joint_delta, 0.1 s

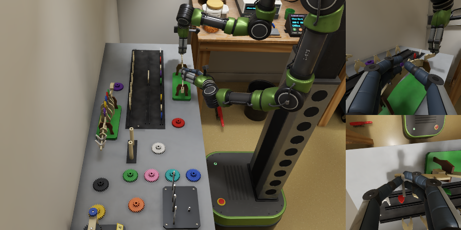R joints 17 -7 101 -32 -85 -107, 400 -362 956, -1 12 -99, 0 99 12, 0, tips 0 -10 145, 12 7 146, -12 6 146. L joints -36 -9 75 97 -51 -29, 397 -148 988, 67 -74 -8, -74 -65 -17, 3, tips 0 11 146, 12 -10 147, -12 -9 147. Torso joints 830. Base. Camera 549 1067 1945, -6 -69 -72, -100 4 5

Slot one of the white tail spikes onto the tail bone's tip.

R500502489500507504500t500515494i500488495m500487494 L501501493502499501499t500500500i500500500m500502500 B500500500
